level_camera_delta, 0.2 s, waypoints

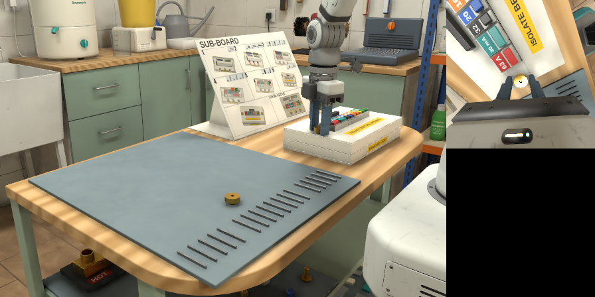R 234 300 988, 1 100 0, 36 0 -93, 36. Base. Camera 373, 0 34 94, 100 1 0

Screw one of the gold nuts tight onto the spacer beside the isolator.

R500500500500448500500 B500500500
